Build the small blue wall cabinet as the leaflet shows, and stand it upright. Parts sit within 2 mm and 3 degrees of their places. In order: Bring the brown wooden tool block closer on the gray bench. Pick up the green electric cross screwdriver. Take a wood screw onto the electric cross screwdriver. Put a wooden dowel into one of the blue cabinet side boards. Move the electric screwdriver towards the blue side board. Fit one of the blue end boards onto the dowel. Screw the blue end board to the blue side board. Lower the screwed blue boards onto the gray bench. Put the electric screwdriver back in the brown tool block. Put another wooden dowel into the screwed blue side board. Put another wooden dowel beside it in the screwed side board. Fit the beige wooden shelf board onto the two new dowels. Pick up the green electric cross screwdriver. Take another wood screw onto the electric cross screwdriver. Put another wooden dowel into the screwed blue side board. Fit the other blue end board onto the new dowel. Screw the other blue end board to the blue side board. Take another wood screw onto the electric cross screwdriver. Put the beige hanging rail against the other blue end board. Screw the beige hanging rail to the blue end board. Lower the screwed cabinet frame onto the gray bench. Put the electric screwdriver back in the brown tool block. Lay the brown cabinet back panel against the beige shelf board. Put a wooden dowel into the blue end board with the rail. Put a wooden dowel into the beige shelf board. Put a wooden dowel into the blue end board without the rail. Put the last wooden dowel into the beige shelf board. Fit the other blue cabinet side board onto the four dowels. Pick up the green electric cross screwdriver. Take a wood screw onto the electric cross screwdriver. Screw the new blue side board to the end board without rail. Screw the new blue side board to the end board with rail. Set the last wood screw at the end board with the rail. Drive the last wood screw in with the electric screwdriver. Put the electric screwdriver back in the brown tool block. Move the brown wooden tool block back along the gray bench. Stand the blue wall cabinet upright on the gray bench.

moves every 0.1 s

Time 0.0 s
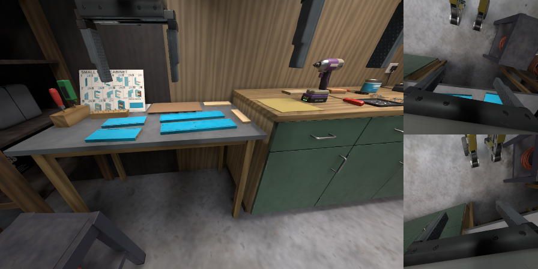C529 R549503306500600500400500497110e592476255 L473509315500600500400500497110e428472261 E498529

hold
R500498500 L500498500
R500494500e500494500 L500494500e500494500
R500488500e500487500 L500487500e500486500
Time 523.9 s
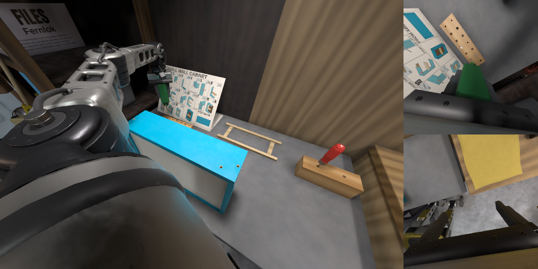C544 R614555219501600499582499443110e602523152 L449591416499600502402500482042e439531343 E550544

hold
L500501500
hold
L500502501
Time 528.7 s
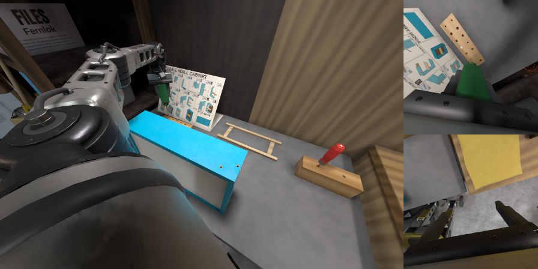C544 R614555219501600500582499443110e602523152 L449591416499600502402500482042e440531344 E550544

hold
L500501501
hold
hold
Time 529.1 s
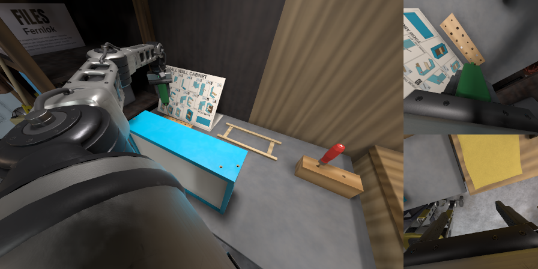C544 R614555219501600500582499443110e602523152 L449591416499600502402500482042e440531344 E550544

L500502500
hold
L500501501
hold
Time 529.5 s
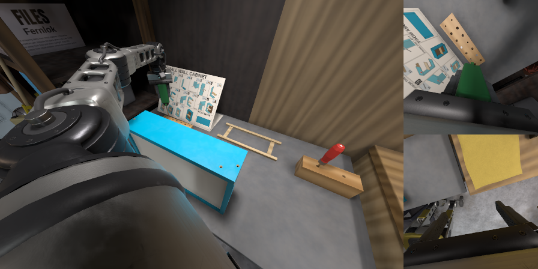C544 R614555219501600500582499443110e602523152 L449591417499600502402500482042e440531344 E550544

hold
L500502500
hold
hold
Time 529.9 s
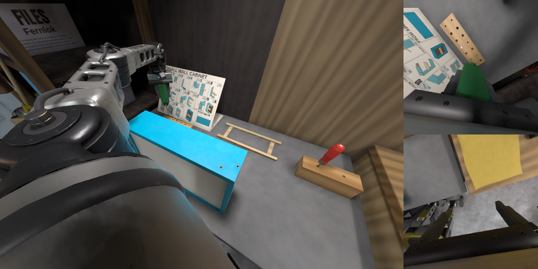C544 R614555219501600500582499443110e602523152 L449591417499600502402500482042e440531344 E550544

L500501501
hold
hold
hold
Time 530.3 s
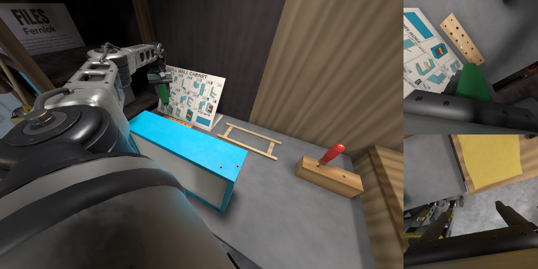C544 R614555219501600500582499443110e602523152 L449591417499600502402500482042e440531344 E550544

L500502500
hold
hold
L500501501
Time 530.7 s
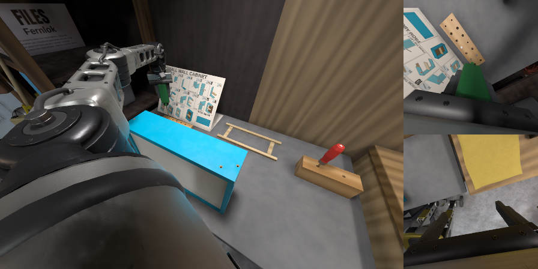C544 R614555219501600500582499443110e602523152 L449591417499600502402500482042e440531344 E550544

hold
hold
hold
L500502500
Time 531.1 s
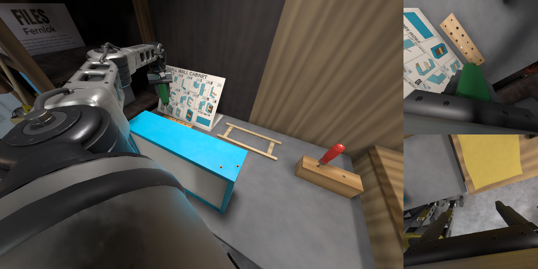C544 R614555219501600500582499443110e602523152 L449591417499600502402500482042e440531344 E550544

hold
hold
L500501501
hold
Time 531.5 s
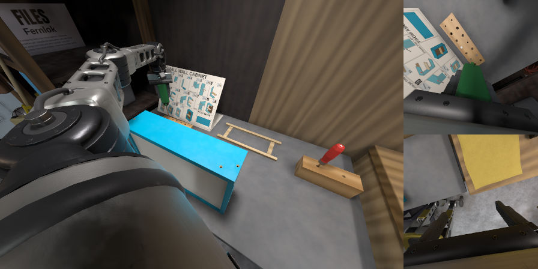C544 R614555219501600500582499443110e602523152 L449591416499600502402500482042e440531344 E550544

hold
hold
hold
hold
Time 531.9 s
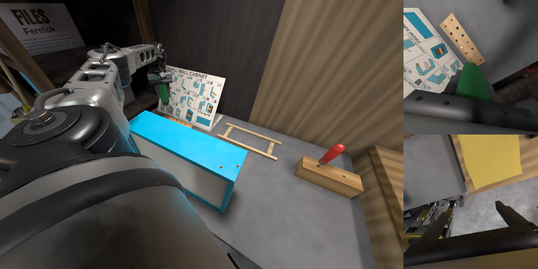C544 R614555219501600500582499443110e602523152 L449591417499600502402500482042e440531344 E550544

L499502500
hold
hold
L500502501
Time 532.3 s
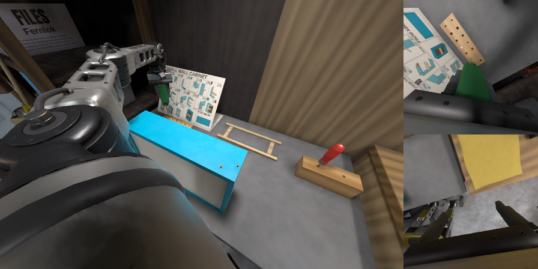C544 R614555219501600500582499443110e602523152 L449591417499600502402500482042e439531344 E550544

hold
hold
L500501501500499500500
L500500501500496500500
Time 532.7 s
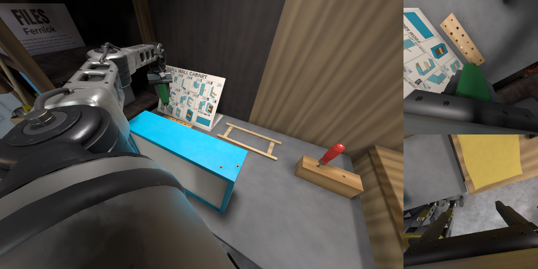C544 R614555219501600500582499443110e602523152 L449591417499600502402500481042e440531344 E550544

L500500499501493500500
L500500499501493500500
L499500501500493499500
L499500501500493499500
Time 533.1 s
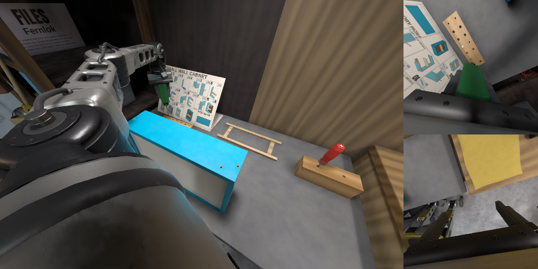C544 R614555219501600499582499443110e602523152 L449591416499600503404500473042e439531344 E550544

L500500501500493500500
L500500501500493500500
L500500501500493500500
L501500499501493500500
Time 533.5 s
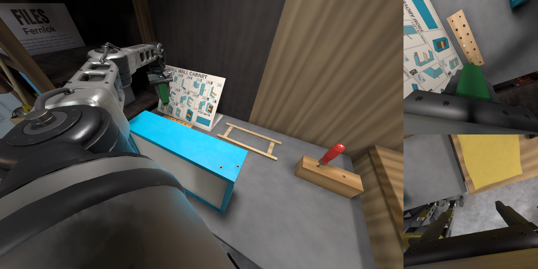C544 R614555219501600499582499443110e602523152 L449591417500600502407501463042e440531344 E550544

L501500499501493500500
L501500501500493500500
L499500501500493499500
L499500499501493499500
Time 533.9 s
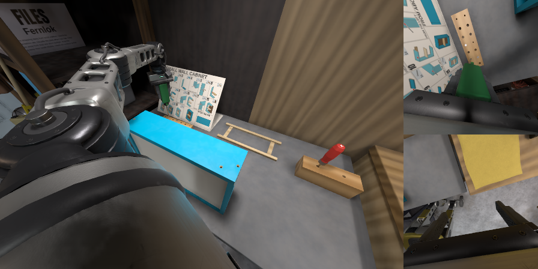C544 R614555219501600499582499443110e602523152 L449591416499600502412500452042e440531344 E550544

L499500499501493499500
L501500501500493500500
L501500500500493500500
L501500501500493500500
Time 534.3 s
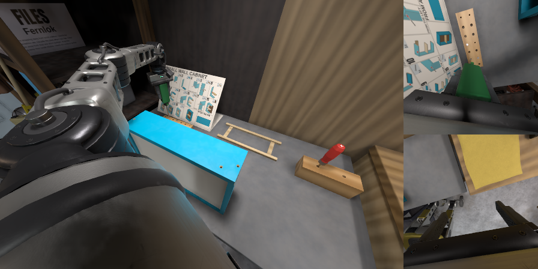C544 R614555219501600499582499443110e602523152 L449591416499600503418501443042e439531343 E550544

L500500501500493499500
L500500501500493499500
L501501500501493500500
L501500500501493500500
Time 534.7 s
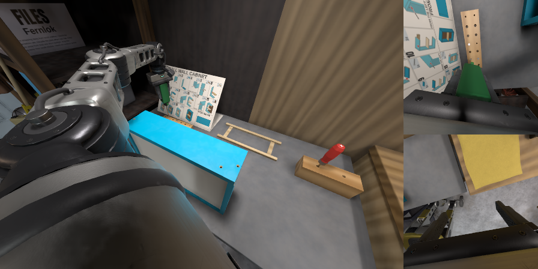C544 R614555219501600499582499443110e602523152 L449591416499600503424501435042e439531344 E550544

L500500501500494499500
L500500501500493499500
L500500500501493499500
L499500500501493499500
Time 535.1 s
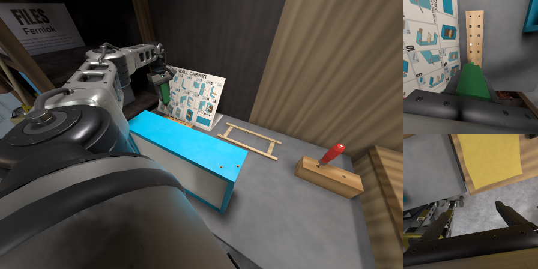C544 R614555219501600499582499443110e602523152 L449591416499600503431502427042e439531343 E550544

L500500501500493499500
L501500501500493500500
L501501500501493500500
L500500500501493499500
